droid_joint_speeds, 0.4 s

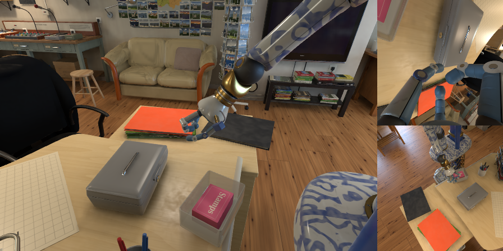R joints -27 29 37 118 35 14 -50, 245 482 172, -11 58 -81, 30 79 53, 9, tips 0 0 147, 17 9 108, -17 9 108. Torso joints 516. Camera -276 375 524, 84 18 -51, 21 -98 0

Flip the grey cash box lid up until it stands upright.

[0.00, 0.64, 0.33, 0.09, -0.38, -1.02, -0.39, 0.93, 0.000, 0.000, 0.000, 0.000, 0.000, 0.000, 0.000, 0.000, 0.000, 0.000]
